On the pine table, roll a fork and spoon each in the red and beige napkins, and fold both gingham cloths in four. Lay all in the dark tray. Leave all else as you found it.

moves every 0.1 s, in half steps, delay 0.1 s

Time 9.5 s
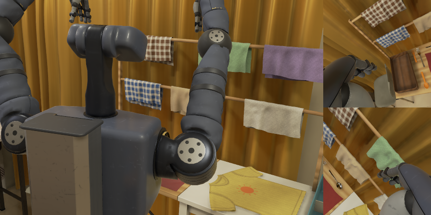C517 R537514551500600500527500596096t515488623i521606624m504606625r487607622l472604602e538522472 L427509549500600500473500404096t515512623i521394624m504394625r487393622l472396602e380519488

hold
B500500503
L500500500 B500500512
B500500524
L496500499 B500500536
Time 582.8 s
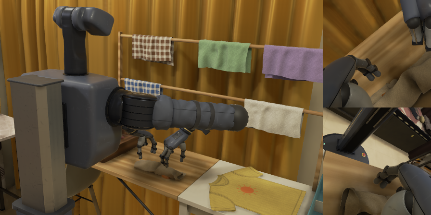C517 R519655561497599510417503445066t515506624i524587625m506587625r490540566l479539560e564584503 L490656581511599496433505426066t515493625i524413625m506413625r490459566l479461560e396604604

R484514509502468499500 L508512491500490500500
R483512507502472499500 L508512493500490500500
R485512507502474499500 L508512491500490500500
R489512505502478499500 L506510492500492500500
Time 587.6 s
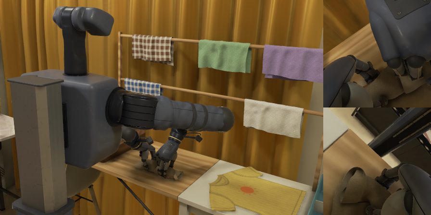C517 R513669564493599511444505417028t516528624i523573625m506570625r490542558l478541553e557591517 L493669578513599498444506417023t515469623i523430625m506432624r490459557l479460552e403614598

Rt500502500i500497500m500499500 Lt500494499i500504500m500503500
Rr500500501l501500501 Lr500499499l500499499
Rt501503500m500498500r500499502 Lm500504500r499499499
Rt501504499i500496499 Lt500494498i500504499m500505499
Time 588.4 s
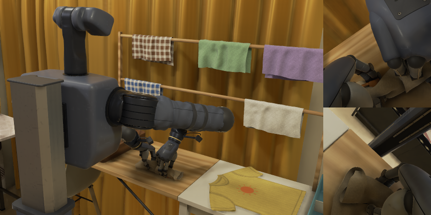C517 R513669564493599511444505417022t515531624i524569625m506567625r490542559l478540554e557591517 L493669578513599498444506417014t516464623i524436625m507435624r490457556l478458551e403614598

Lt500492498
Li499504499
Lm500505498
R500498500 L501498502i500505499
R500496500 L501494502t500491497
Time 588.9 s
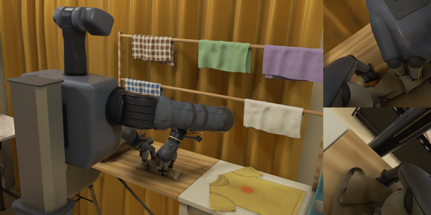C517 R513669564493599511444505417022t515531624i524569625m506567625r490542560l478540554e557591517 L493669578513599498444506417014t516464623i523436625m506435625r490457556l478458551e403614598

R500490500m500498500 L500490500m500505499
R500486500i500497500 L500484500
R500480500t500504499i500497500m500498499 L500478500
R500474500t500504499i500497500m500497499 L501476502m500505498
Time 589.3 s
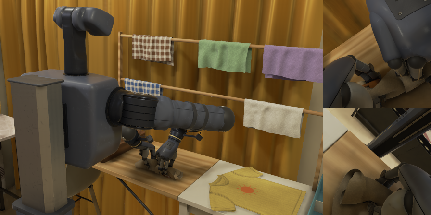C517 R513667564493599511444505417016t516534623i524566625m506565625r490542560l478540554e557590516 L493667578513599498444506417012t516464623i524437625m506436625r490457556l478458551e403613598

R499476502t500505499m500496499r500500499l500501499 L499476502
R499480502t500506498i499497499m500496499r500500498 L498480501
R500488500t500504499 L500488500
R500496500t500503499
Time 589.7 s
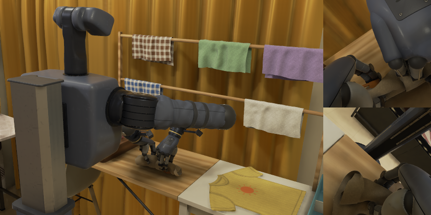C517 R513662565493599511444505417012t516537623i523563625m506564625r490542559l478541553e558588516 L493662578513599498444506417012t516464623i524437625m506436625r490457556l478458551e403611600

Rt500502500i500499500m500497499r500500501l501500501
hold
hold
Rr500500501
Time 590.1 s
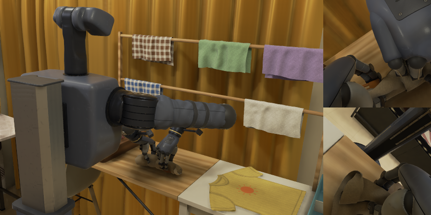C517 R513662565493599511444505417012t516536623i523563625m507564625r490542559l479541554e558587516 L493662578513599498444506417012t516464623i524438625m506436625r490457556l478458551e403611600

Rt500503499
hold
hold
hold
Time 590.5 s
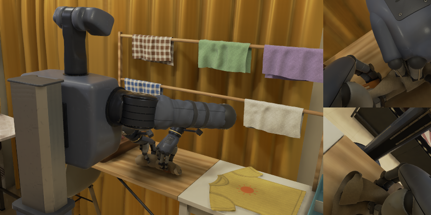C517 R513662565493599511444505417012t516537623i523563625m507564625r490542560l479541554e558587516 L493662578513599498444506417012t516464623i524438625m506436625r490457556l478458551e403611600

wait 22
R497492503500502500500 L497492505499502498500e494488508
R492484507500506500500 L495484512499506498500
R483476513500512500500 L490476522500512500500
R478470517500516500500e498482509 L488470529500516500500
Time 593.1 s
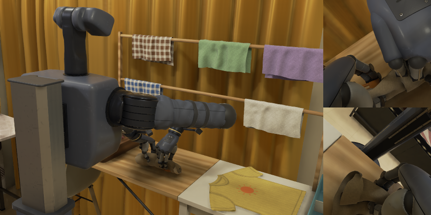C517 R512660565493599511442505418012t516537623i523563625m507564625r490542560l479541554e558587516 L493660579513599498442506418012t516464623i524438625m506436625r490457556l478458551e402609601

R474468518500518500500 L486466531500518500500
R474468518500520500500 L485468532498520501500
R473474521501520502500 L485474532498520501500
R471478521501520502500t500503499i500498500 L485478534500522500500
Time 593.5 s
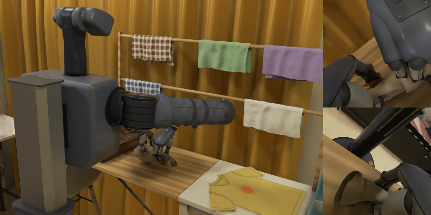C517 R507653569495599512432506427012t516537623i523563625m507564625r490542560l479541554e558584518 L490653586512599496432505427012t516464623i524438625m506436625r490457556l478458551e393602605

R469480522500522500500 L483480534500524500500
R466480525500524500500 L482480537500524500500
R464482526500526500500 L481482539500524500500e459462508
R462484526500526500500r500500499 L481484539500526500500e460464506
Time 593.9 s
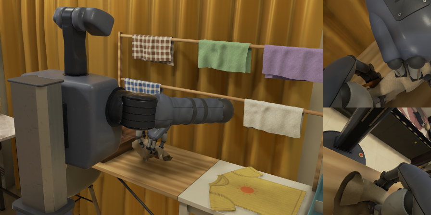C517 R500649575497599513420505440011t516537623i523563625m507564625r490542560l479541554e556583520 L486649594511599494420505440012t516464623i524438625m506436625r490457556l478458551e384595608

R462486526501526502500t500502500i500499500 L482486539499526498500e466464504
R460488527502528501500 L482488539499526498500e470466503
R461488529502528499500 L481490539500528500500e475470501
R459490531500528500500 L481492539500528500500
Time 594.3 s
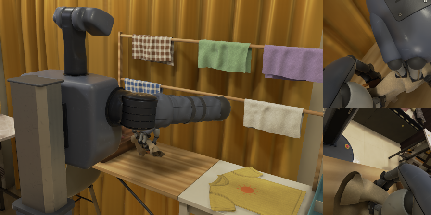C517 R492646581499599513410505458012t516536623i523563625m507563625r490542559l479541554e554582524 L482646602510599491410506457012t516464623i524438625m506436625r490457556l478458551e376587609

R458492534501528502500t500503499m500497499l500500499e485490521 L483492541500530500500
R459492536501530502500i500498499 L483492541500530500500
R460492535500530500500 L482492539500530500500
R459494536502530499500 L482494539500530500500
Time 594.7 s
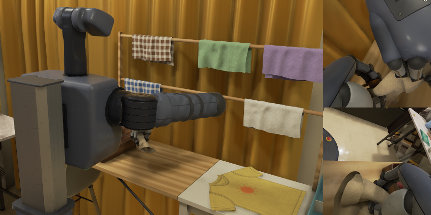C517 R482644588502599513402505479011t516536624i524562625m507563625r490542559l478541553e551580529 L478644611508599489402505479012t516463623i524438625m506436625r490457556l478458551e372582609

R459496536502530499500 L482496539500530500500
R459498536500528500500 L484498536500530500500
R459500536500526500500t500504499e471484530 L483498534500528500500
R459500536502526501500t500503499 L483500534500528500500
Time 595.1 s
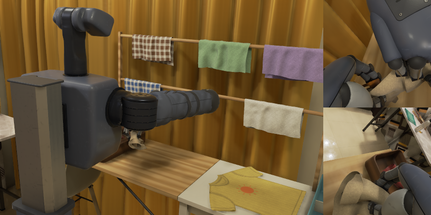C517 R473643596506599512400505501011t515536623i524562625m507563625r490542559l478541553e545579535 L474643620505599488400505501012t516463623i524437625m506436625r490457556l478458551e372584608

R459500537502528501500 L483502532500528500500
R461502537500528500500t500505499m499496499r500501499 L483504532500526500500
R461502537502526499500i499498500r500501498l500501499 L483502532500526500500
R461502537502524499500t500504499 L482502530501526502500
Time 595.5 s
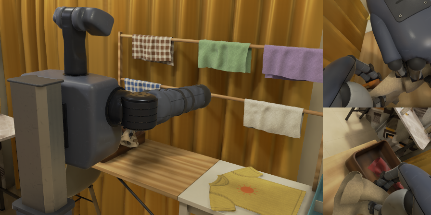C517 R464643604508599510403505522011t515537623i524562625m507563625r490542559l478541553e538576541 L470643627503599487403506522012t516463623i524438625m506436625r490457556l478458551e375587608

R464502534500522500500t500505499e462482526 L481502529501524502500
R466504533500520500500t500506498i500497499m500495498l500500499 L482504524500520500500
R466510531502520499500 L482510522500520500500
R466514531502520499500r499500499 L480516523500520500500
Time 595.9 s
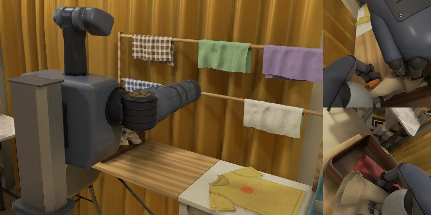C517 R456644612509599508408506539010t515537624i523561625m506563625r490543557l478542552e529573548 L466644634500599487408505539012t516463623i524437625m506436625r490457556l478458551e381589609

R467520529502520501500t500503499i500499500m500497499 L480520523500518500500
R468524526502518501500r500500501l501500501 L481524520501518502500
R475520522500512500500m500496499 L486520515501514502500
R484514515500508500500t500504499 L490514509500508500500
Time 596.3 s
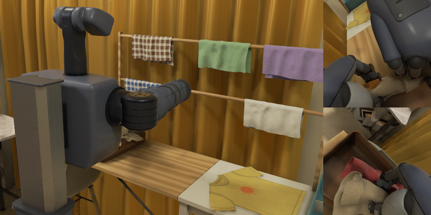C517 R449649619511599508415505552010t515537623i524561625m506563625r490542557l478542551e520574552 L461648639498599487415505552012t516463623i524437625m506436625r490457556l478458551e387591609

R492506507t500505498i500498499 L495506506
Rm500495498r500500499
Rl500500499
R501500498t501506499
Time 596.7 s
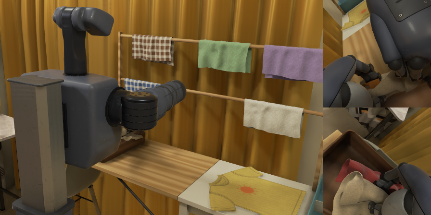C517 R446650621511599507417505555009t515537623i524561625m506562626r490543558l479542552e516575554 L460650640498599487417506555012t516463623i524438625m506436625r490457556l478458551e389592608

Ri499498500 L500500500
Rr500501499
hold
Rt501507498i500497499m499494498
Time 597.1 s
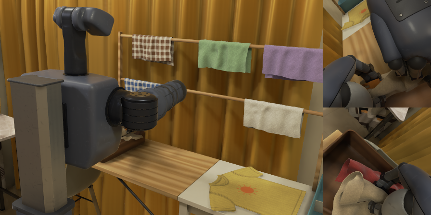C517 R446651621511599507417505555009t515538624i523560625m507563626r490543557l478541551e517575554 L460650640498599487417505555012t516463623i524437625m506436625r490457556l478458551e389592608

hold
Rt501508498
Rt501508497
Ri499497499m500493497
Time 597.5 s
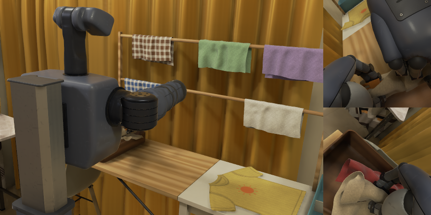C517 R446650621511599507417505555008t515538624i524560625m506563626r490543556l478542551e517575554 L460650640498599487417505555012t516463623i524438625m506436625r490457556l478458551e389592608

Rt501508497
hold
hold
Rt501509497i500496499
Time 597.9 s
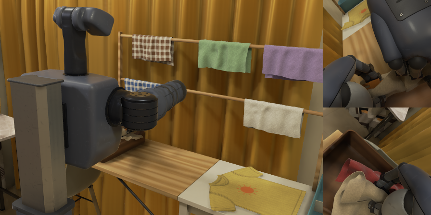C517 R446651621511599507417505555008t516538623i523560625m506562626r490543556l478542551e517575554 L460650640498599487417505555012t516463623i524438625m506436625r490457556l478458551e389592608

hold
hold
Rm500492497
hold
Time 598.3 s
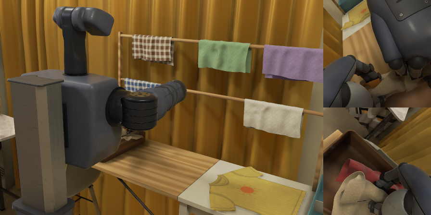C517 R446651621511599507417505555007t516538623i524559625m506562626r490543556l478542551e517575554 L460650640498599487417505555012t516463623i524438625m506436625r490457556l478458551e389592608

Rt501510497
hold
hold
Ri499496499
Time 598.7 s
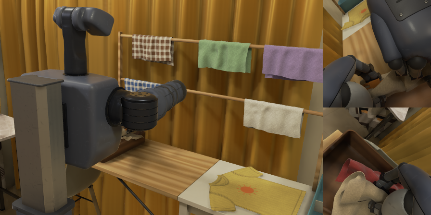C517 R446651621511599507417505555007t516539623i524559625m506562626r490543556l478542551e517575554 L460650640498599487417505555012t516463623i524438625m506436625r490457556l478458551e389592608

hold
hold
hold
hold
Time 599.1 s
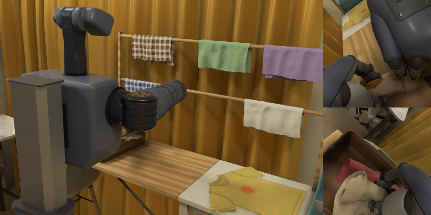C517 R446651621511599507417505555006t516539623i524559625m507562626r490543556l478542551e517575554 L460650640498599487417506555012t516463623i524438625m506436625r490457556l478458551e389592608

hold
hold
hold
hold
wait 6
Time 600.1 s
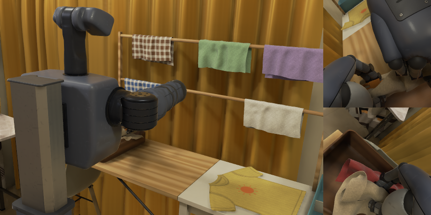C517 R446651621511599507417505555006t516540623i524559625m507562626r490543556l478542551e517575554 L460650640498599487417505555012t516463623i524438625m506436625r490457556l478458551e389592608

hold
hold
hold
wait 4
R501492498e506504498 L501492498e496490501
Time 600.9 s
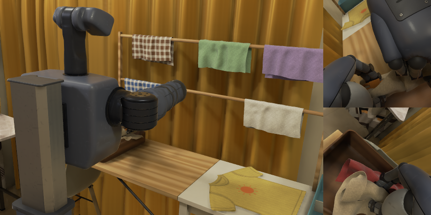C517 R446651621511599507417505555006t516540623i524559625m507562626r490543556l478542551e517575554 L460650640498599487417505555012t516463623i524438625m506436625r490457556l478458551e389592608

R504482493500498500500e513506494 L503482495e490484501
R509472487500496500500e522504491 L505472490500496500500
R512468484500494500500 L508468485500494500500
R515470481500492500500 L508470485500492500500
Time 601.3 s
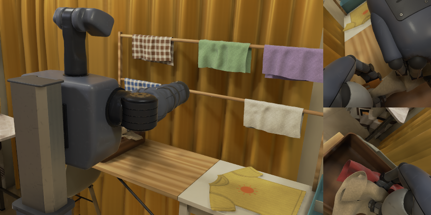C517 R448646619511599507416505553006t516540623i524559625m507562626r490543556l478542551e520576552 L461646639498599487416505553012t516463623i524437625m506436625r490457556l478458551e387590609

R515476479500492500500 L509476483500490500500
R519488473500488500500 L508488479500488500500
R524496468500484500500 L509496474500484500500
R528498462500478500500 L510500470500478500500
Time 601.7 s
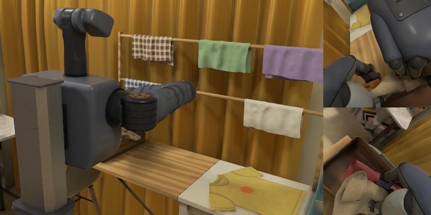C517 R452642613510599509411505546006t516540623i524559625m507562626r490543556l478542551e526574549 L463642635499599487411505546012t516463623i524437625m506436625r490457556l478458551e382588609

R533498459500474500500 L512498465500474500500e463492496
R538500453500472500500 L513498461500472500500e463486496
R539500450500468500500 L514498458500468500500
R541500450499468498500 L514500458500468500500
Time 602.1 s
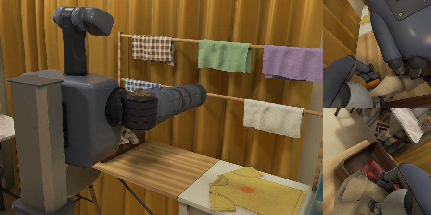C517 R459642604508599511404505527006t516540623i524559625m507562626r490543556l478542551e535576543 L466642627501599487404505527012t516463623i524437625m506436625r490457556l478458551e374586608

R542500452498468501500 L514498458499468498500
R540502452498470501500t500509497 L514502456499470498500
R539504450500470500500e531506470 L513504454500470500500
R539506450499470498500 L515506452498470501500
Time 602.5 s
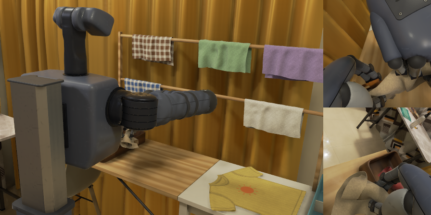C517 R468642593505599512400505504005t516540623i523559625m507562626r490543556l478542551e544580536 L469642617505599488400505503012t516463623i524437625m506436625r490457556l478458551e367584608

R541510450499470498500t501509497i499496499m499492497 L513510448498470501500
R541512450498470501500 L513512446500468500500
R542514452498470501500 L515514445500468500500
R541514454500470500500 L517514447500470500500
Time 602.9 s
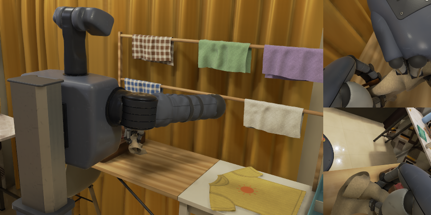C517 R477644582503599513402505480003t515541623i523557625m506562626r490543556l478542551e551582528 L472644606507599490402505480012t516463623i524437625m506436625r490457556l478458551e367581608

R541516456500470500500m500492497e520504471 L515516447500470500500
R539516457500470500500 L515516447499468498500
R538516459499470498500 L515516447500468500500
R538516459498470499500t501509497 L517516447500470500500
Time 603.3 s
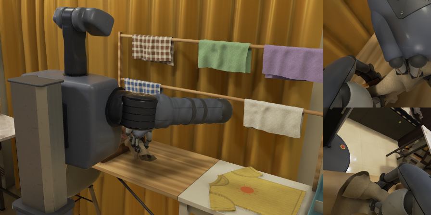C517 R486648572499599514410505458003t516541623i523557625m506561626r490543556l478542551e556584521 L476648594510599491410505458012t516463623i524437625m506436625r490457556l478458551e371587608

R540518459498470501500 L517518445500470500500e549542496
R538520461500470500500 L515520447500470500500e553540495
R535522462500472500500m500492496 L516522449500470500500e556542491
R532522467499474498500 L515522452500474500500
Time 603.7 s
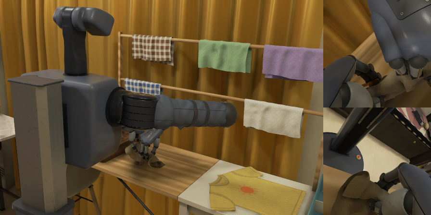C517 R494652563496599513422505438003t516541623i523557625m506561626r490543556l478542551e559585515 L480652582512599494422505438012t516463623i524437625m506436625r490457556l478458551e381596607

R529522470499476498500 L512522457500476500500
R524522474500478500500 L509522462500478500500
R522522477500480500500 L510522464500480500500
R521522479500482500500 L510524465500482500500
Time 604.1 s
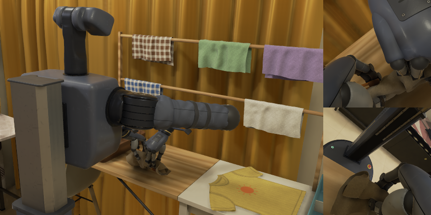C517 R500657557494599512435505425003t516541623i523557625m507561626r490543556l478542551e560587512 L483657573513599496434506425012t516463623i524437625m506436625r490457556l478458551e392606603

R520522482500484500500 L509524468500484500500
R514522485499488498500e500500500 L507522475500486500500
R510520491499492498500 L506520484501490502500
R505518496500496500500 L502520493
